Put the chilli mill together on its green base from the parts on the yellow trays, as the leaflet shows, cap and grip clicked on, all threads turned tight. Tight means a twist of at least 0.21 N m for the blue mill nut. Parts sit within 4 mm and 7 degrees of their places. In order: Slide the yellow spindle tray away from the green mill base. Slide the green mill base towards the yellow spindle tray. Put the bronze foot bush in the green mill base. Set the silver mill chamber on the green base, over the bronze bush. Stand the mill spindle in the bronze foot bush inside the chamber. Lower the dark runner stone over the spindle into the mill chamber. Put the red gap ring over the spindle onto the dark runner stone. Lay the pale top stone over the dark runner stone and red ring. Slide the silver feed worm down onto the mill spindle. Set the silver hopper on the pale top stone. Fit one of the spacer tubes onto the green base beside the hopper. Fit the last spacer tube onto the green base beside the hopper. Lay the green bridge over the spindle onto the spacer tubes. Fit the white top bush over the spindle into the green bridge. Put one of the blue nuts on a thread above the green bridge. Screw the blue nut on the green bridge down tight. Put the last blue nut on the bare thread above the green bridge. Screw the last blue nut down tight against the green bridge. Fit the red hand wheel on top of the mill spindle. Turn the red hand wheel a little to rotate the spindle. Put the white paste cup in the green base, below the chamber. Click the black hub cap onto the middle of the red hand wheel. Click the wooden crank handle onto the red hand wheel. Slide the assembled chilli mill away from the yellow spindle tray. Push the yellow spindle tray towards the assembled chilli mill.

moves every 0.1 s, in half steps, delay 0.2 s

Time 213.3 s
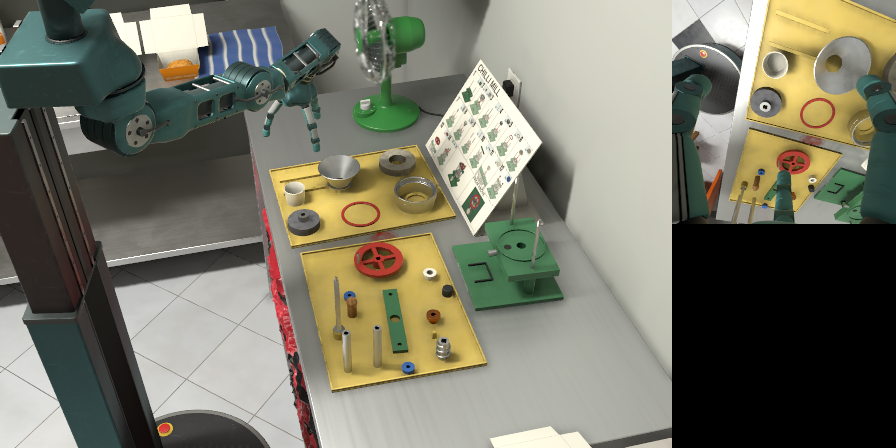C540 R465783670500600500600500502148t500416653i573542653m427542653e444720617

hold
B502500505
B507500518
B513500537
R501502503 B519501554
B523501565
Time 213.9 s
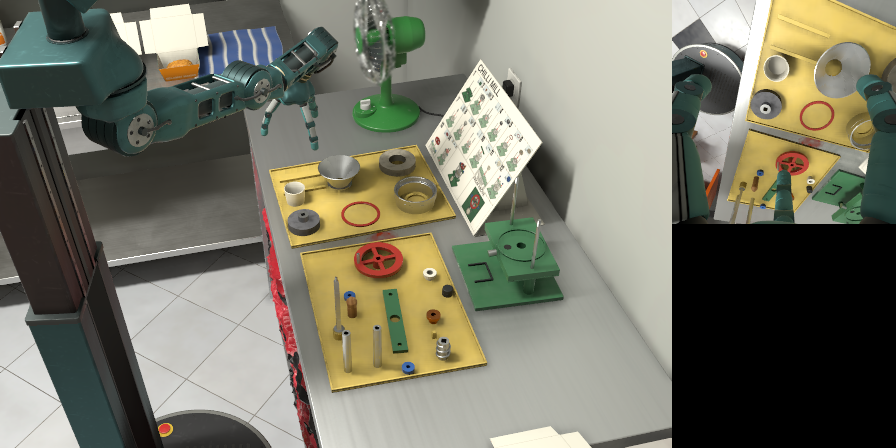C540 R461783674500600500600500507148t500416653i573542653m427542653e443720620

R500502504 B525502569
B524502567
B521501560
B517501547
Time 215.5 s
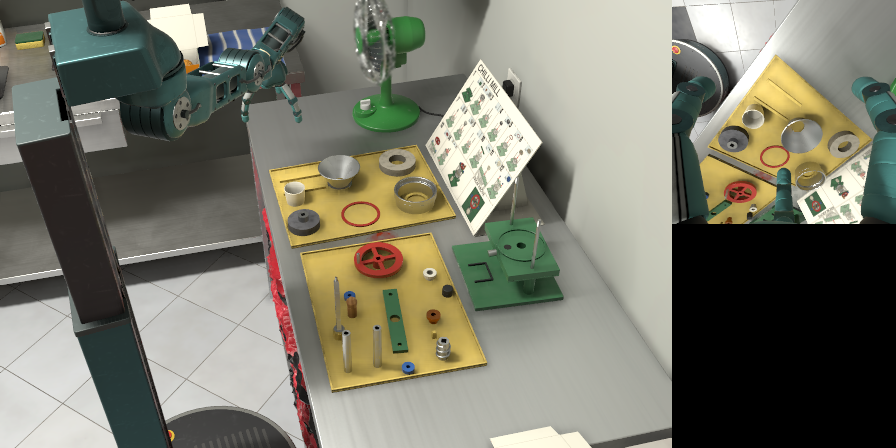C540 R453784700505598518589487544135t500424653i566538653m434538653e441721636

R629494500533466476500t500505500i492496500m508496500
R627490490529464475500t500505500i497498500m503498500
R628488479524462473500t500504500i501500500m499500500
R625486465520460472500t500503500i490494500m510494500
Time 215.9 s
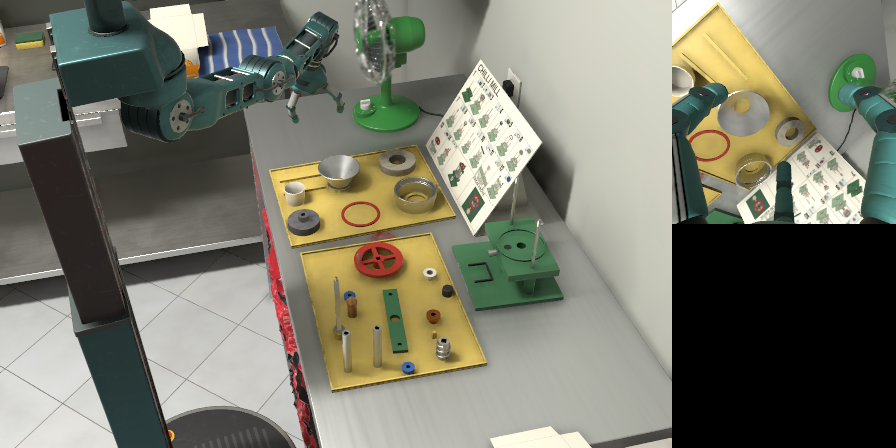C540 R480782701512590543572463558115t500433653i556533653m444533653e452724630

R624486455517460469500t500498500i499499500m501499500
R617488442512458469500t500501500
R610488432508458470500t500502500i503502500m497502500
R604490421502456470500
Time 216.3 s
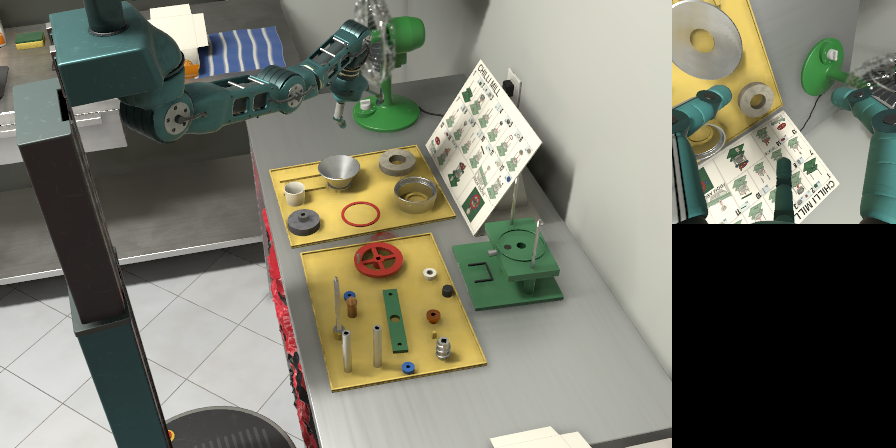C540 R506779693515581557544443569110t500434653i554531653m446531653e463727622

R597494414498458472500
R589496405493458473500
R582498398489460474500
R574500392483462477500
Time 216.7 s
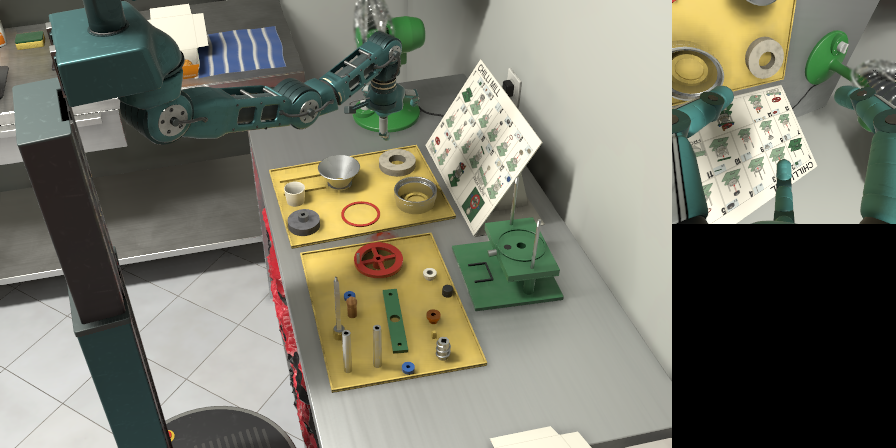C540 R526777675512578561509438578110t500437653i555532653m445532653e471730611

R565502389480464480500
R558500385479466484500
R553502382478466486500
R547502379475468488500
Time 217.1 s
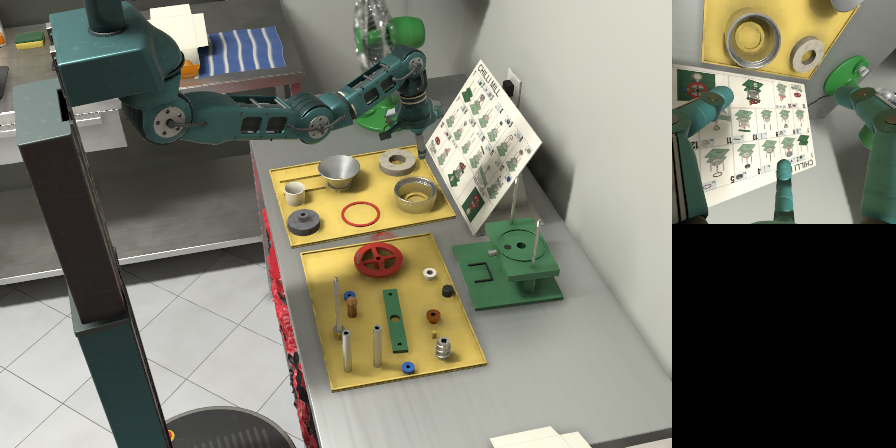C540 R540778652508584554479448583110t500437653i555532653m445532653e477732601

R540502378473470490500
R534502377472472491500
R529500375470474495500
R523498374470476498500
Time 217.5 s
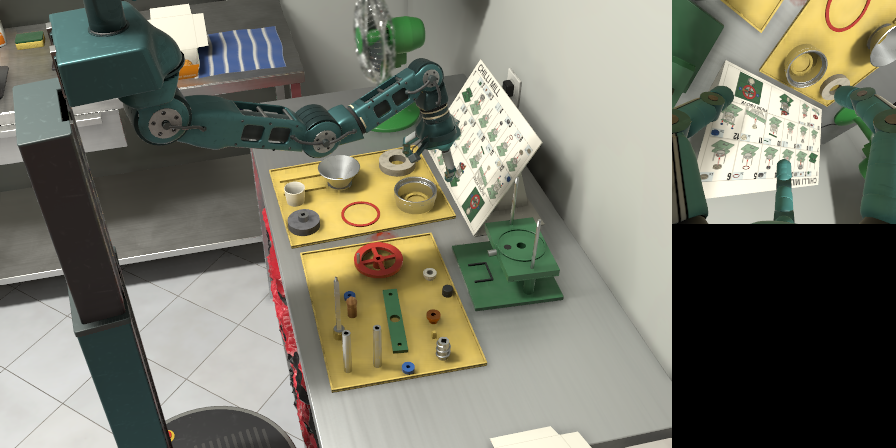C540 R549778626504592539458466584110t500437653i555532653m445532653e481735592

R519496373469476500500
R515496372469478502500
R510492373469478502500
R506490374469480505500
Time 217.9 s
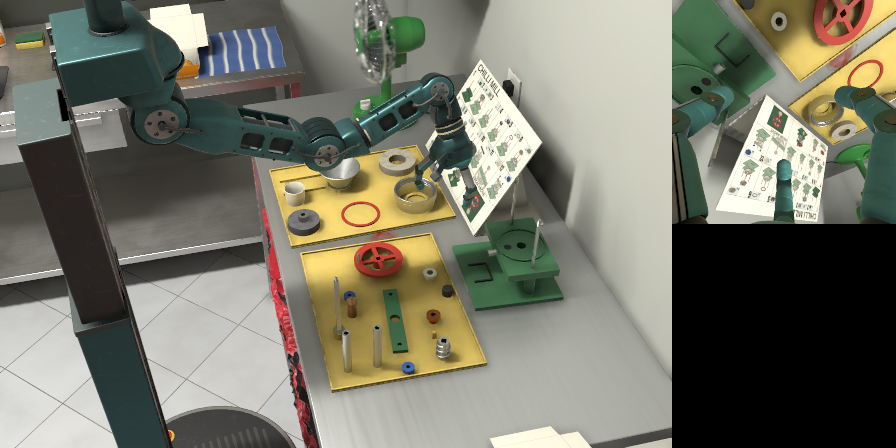C540 R553778600499598519443484581110t500437653i555532653m445532653e483736583

R502492381470482507500
R500512422480490505500
R499532470
R500528500
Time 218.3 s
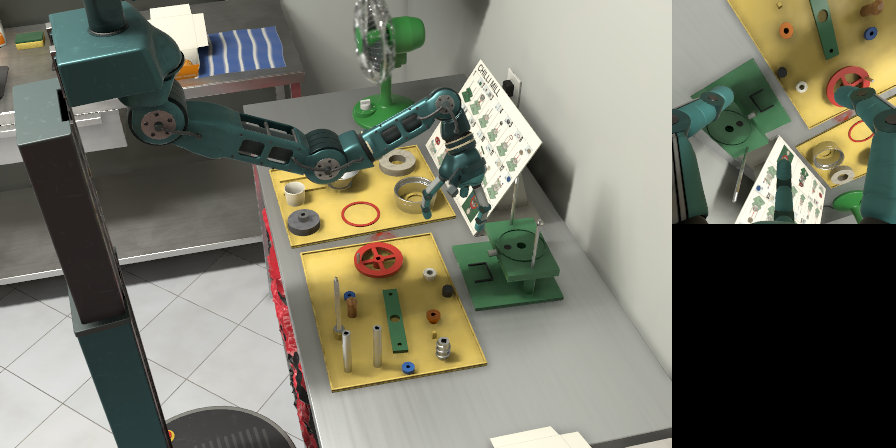C540 R554777576494600500434496575110t500437653i555532653m445532653e484739576

hold
hold
hold
R499500499
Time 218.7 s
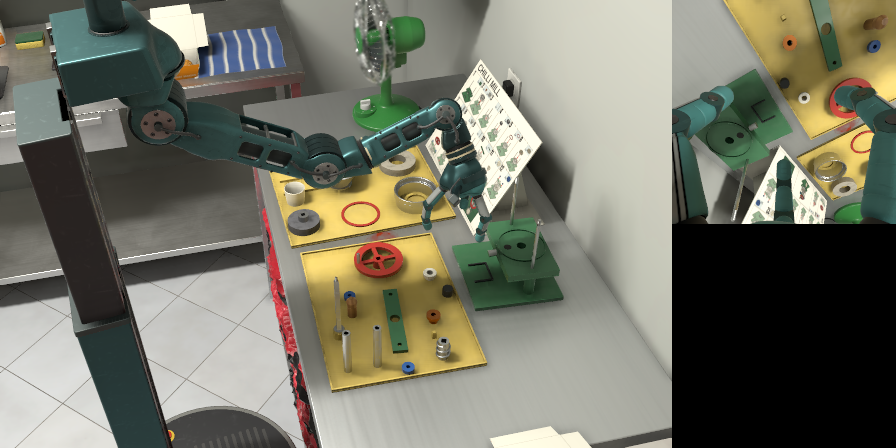C540 R554781576494600499434497575110t500437653i555532653m445532653e483740576

R499508499e499508501
R500520500e499520501
R500536503e500534500
R500546503e499544501
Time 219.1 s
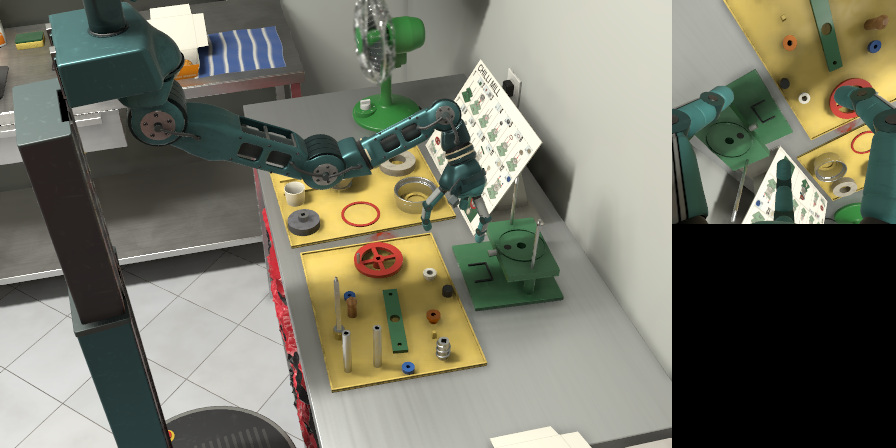C540 R554783576494600499434497575110t500437653i555532653m445532653e483742576

R500554500e497548500
R500552500e497546500
R499544499e500544500
R500542500e500544500
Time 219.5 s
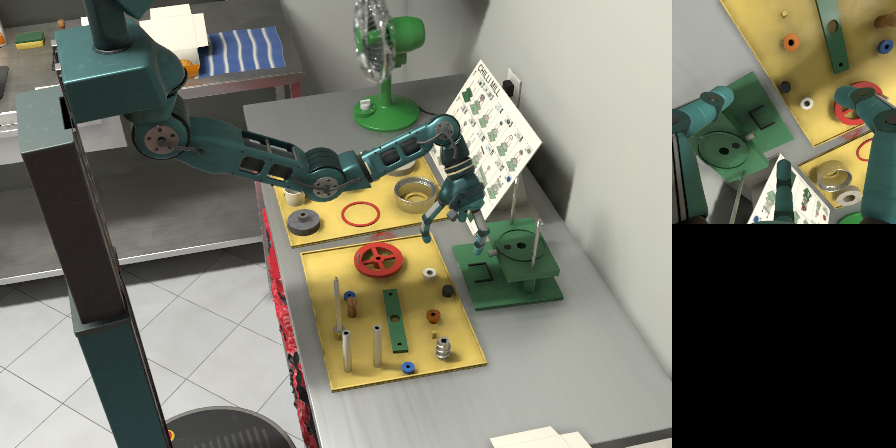C540 R554793576494600499434497575110t500437653i555532653m445532653e483751576

R500542500e500544500
R500542500e500544500
R500542500e500544500
R500544500e500544500
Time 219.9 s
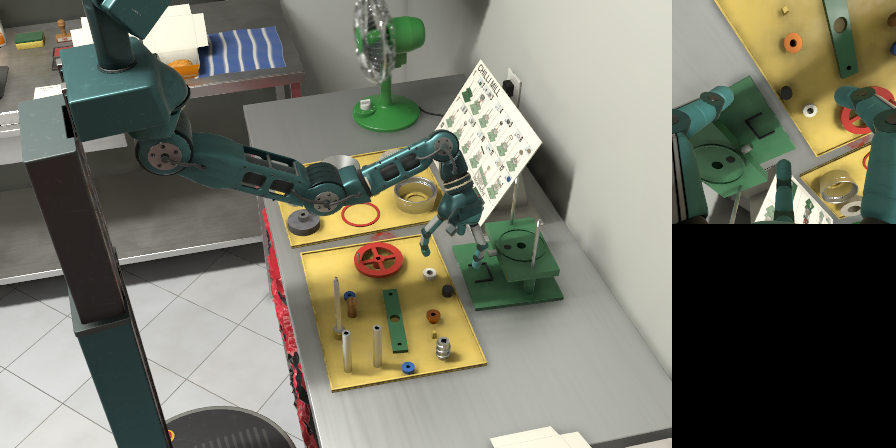C540 R554802576494600499434497575110t500437653i555532653m445532653e483760576

R500542500e500542500
R500542500e500542500
R500538500e500542500
R500530500e501540501
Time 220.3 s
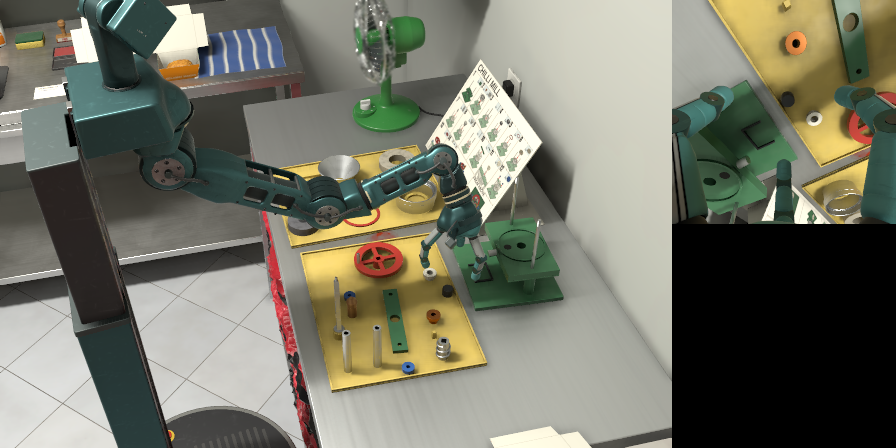C540 R554811576494600499434497575110t500437653i555532653m445532653e483769576

R500514500e501524501
R500504500
hold
hold
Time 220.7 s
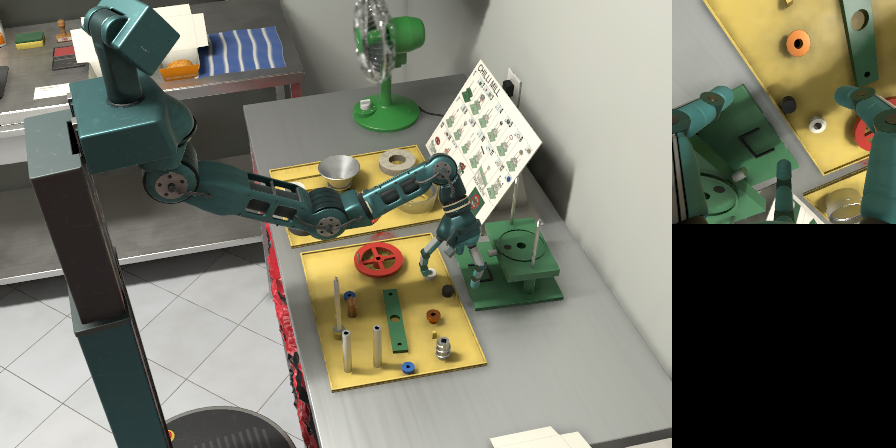C540 R554815576494600499434497575110t500437653i555532653m445532653e483774576

hold
R501526499
R500550497
R500566494
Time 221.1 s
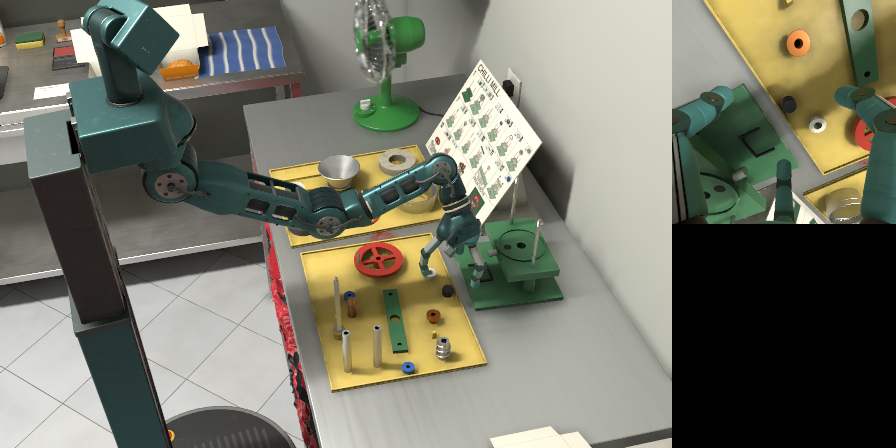C540 R554816576494600499434497575110t500437653i555532653m445532653e483774576

R501568496499500499500
R500562497
R500554500
R501542501
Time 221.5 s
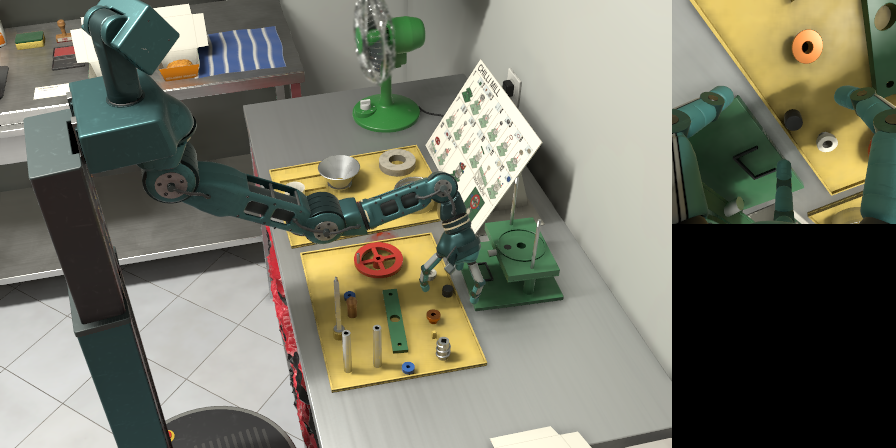C540 R554830575494600499434497575110t500437653i555532653m445532653e481777575

R500536500
R499528499500498500500
R497520497
R493510498500500500500
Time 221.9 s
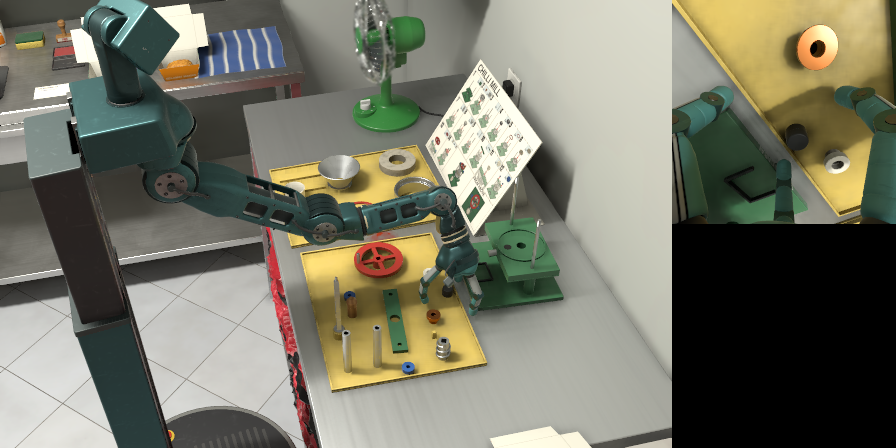C540 R554838575494600499434497575110t500437653i555532653m445532653e481778575

R486504497
R479502495
R470502492m500500499
R455502491m501499499
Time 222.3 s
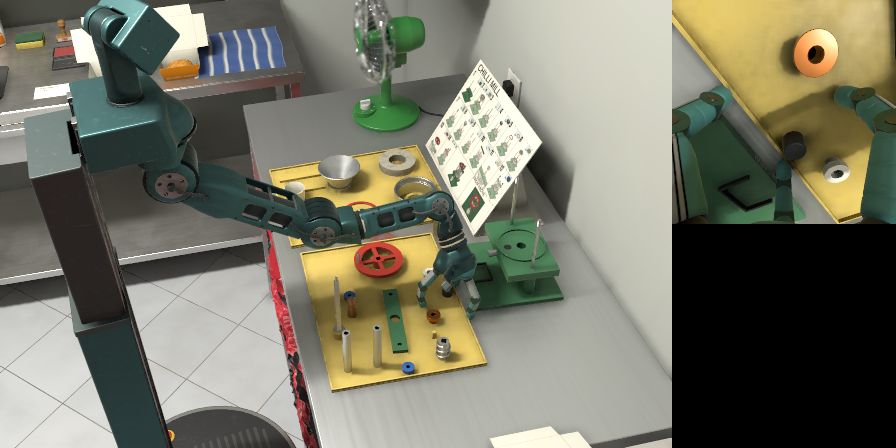C540 R552839575495600499434498575112t500436653i555532653m444532653e479781575

R444500488
R444500488t500502499m502499500
R446500488m503499500
R449500488
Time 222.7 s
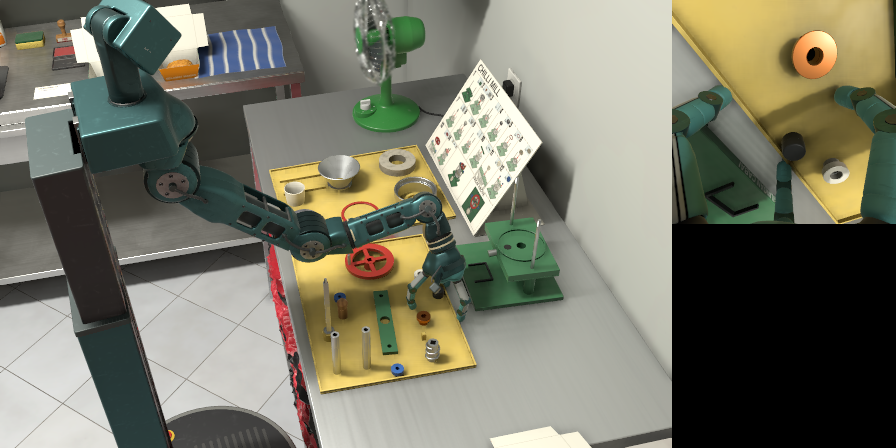C540 R544839573495600499434498575112t500436653i555532653m444532652e471790573

R449500488
R449500488
R446500488t500501501m504498501
R446500488
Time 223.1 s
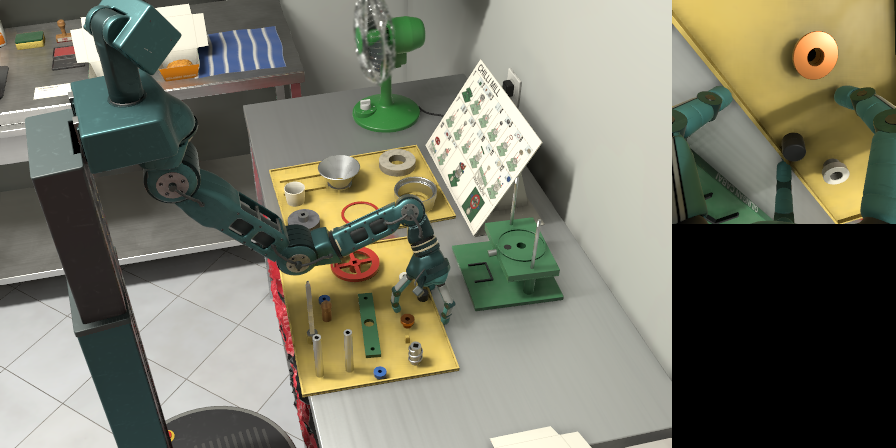C540 R536839571495600499434498575111t500436652i555532653m444533652e464797572

R449500488t500502501
R456500489
R462500492
R472500494t500505500i494497500m508496501
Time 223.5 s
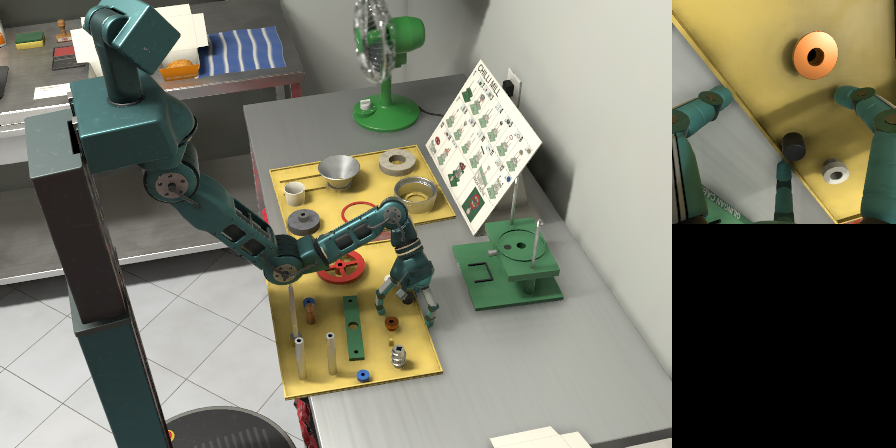C540 R527839569495600499434498575111t500437653i555532653m444532652e457802570

R479498495t500509500i489494500m513493501
R489492497t500511500i487493500m515491500
R497480500t500508500i494497500m511494500
R500460500t500503500i501500500m506496500
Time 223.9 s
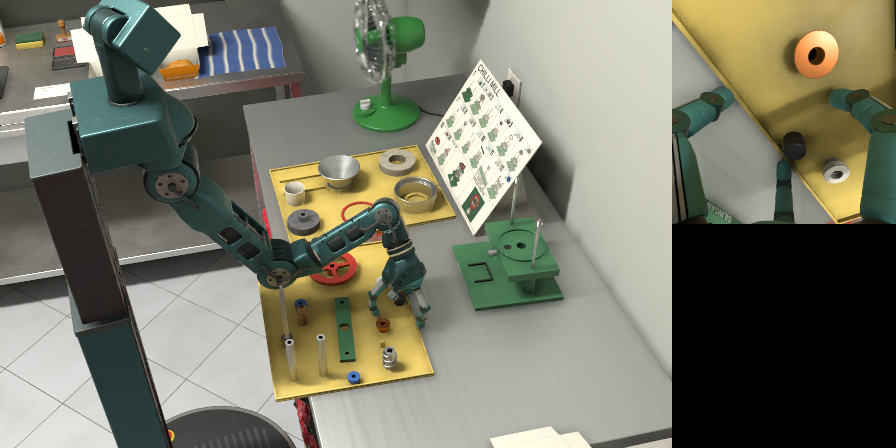C540 R524838569495600499434497575098t500441653i546526653m448530653e455804570

R499442499t500497500i505503500m501500500
R499426499t500492500i510506500m492505500
R501418499t500493500
R503426500i506504499
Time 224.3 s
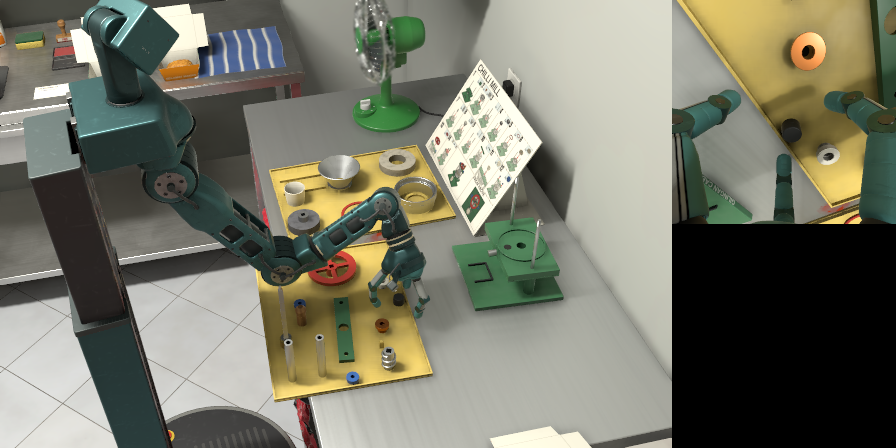C540 R524827568494600499434497575097t500442653i548528653m452528653e459801570

R501442501
R500466500
hold
hold
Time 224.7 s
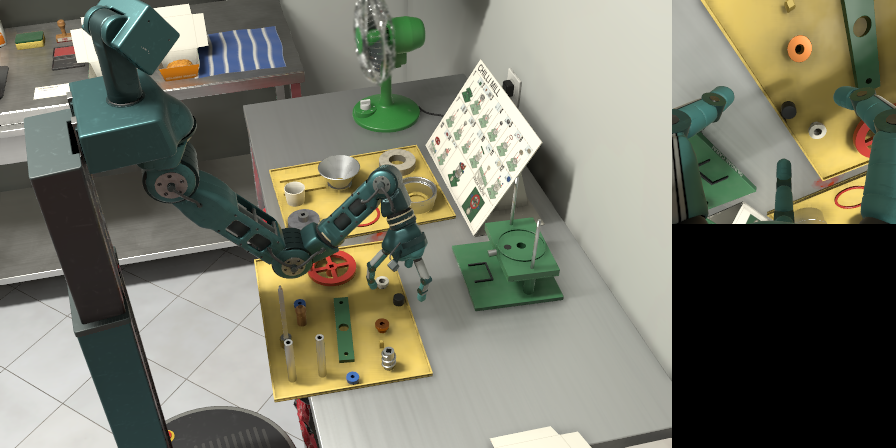C540 R524815569494600499434497575109t500437653i554531652m446531653e464797572

hold
R517490509504504493500t500507499i495497500m504498499
R535478519509508483500t500513499i490494500m509495499
R550470529513510476500t500512500i489494500m510494500
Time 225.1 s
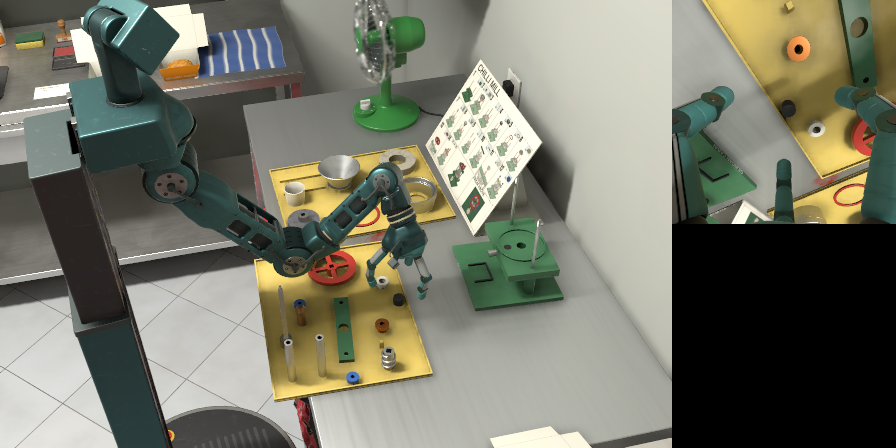C540 R524815568494600499434497575109t500437653i555531652m446531653e464797571

R556470535516512473500i489494500m511494500
R560468539516514471500t500503500i489494500m511494500
R562468540516514471500t500503500i490494500m510494500
R560468542516512471500t500508500i490494500m510494500
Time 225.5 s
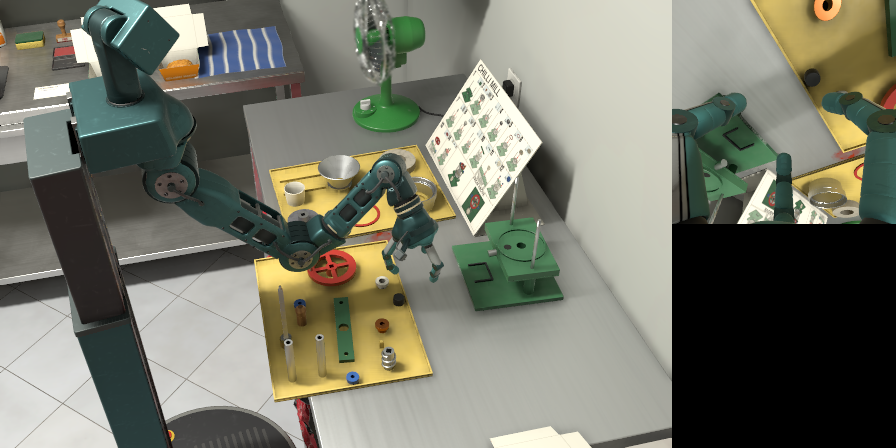C540 R537808576514599509441501581079t500450652i541523652m459524652e468793573

R559470543517512469500t500512500i490494500m510494500
R557468545517514469500t500512500i490494500m510494500
R556470546516514471500t500512500i490494500m510494500
R556470549516514471500t500512500i491495500m510494500
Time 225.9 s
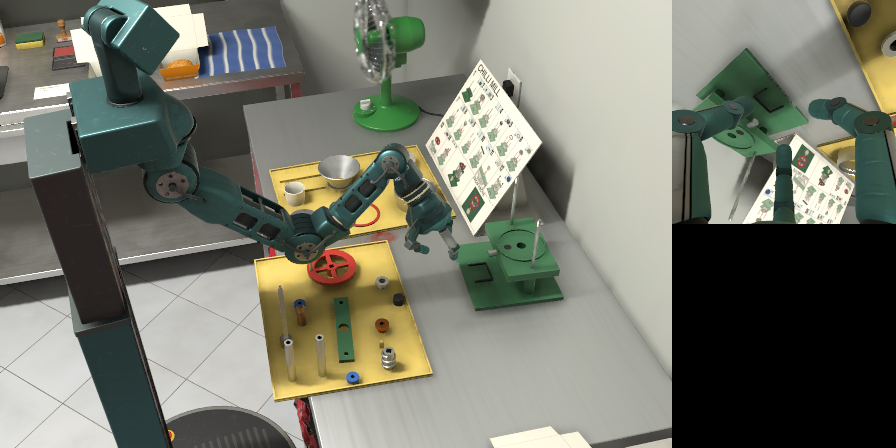C540 R550802585535592518449503586053t500462652i529517652m471517652e470790576

R556470552516512471500t500512500i496498500m504498500
R554470553517512469500t500505500i496498500m504498500
R554470553517514469500t500505500
R553470555517514469500t500506498i491495497m509495497
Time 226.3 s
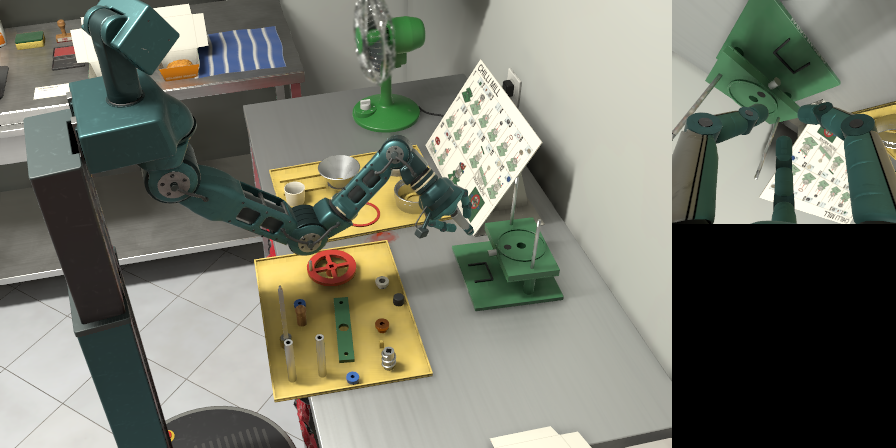C540 R562795596555580524458502591033t500475653i521512652m479512652e472788581

R553470557516514471500t500502500i499499500m501499500
R553470560516514471500
R550470560516512471500
R540474553513510473500
